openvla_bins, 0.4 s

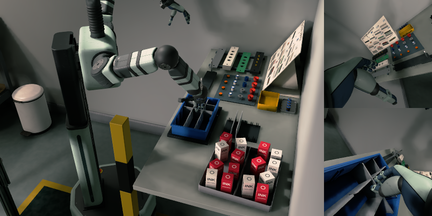R 168 6 1725, 3 78 63, 12 -63 77, 0, tips 13 32 104, 18 46 105, 4 43 105, -11 40 102. L 88 -446 1871, 3 81 58, -99 12 -11, 81, tips 13 10 103, 18 -89 104, 3 -89 105, -11 -90 102. Base. Camera 1076, -3 -81 -58

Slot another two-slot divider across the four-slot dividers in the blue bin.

128 128 128 128 128 128 22 128 125 128 128 131 128 128 131 128 128 131 128 128 128 128 128 128 128 255 128 128 128 128 128 128 128 128 128 128 128 128 128 128 128
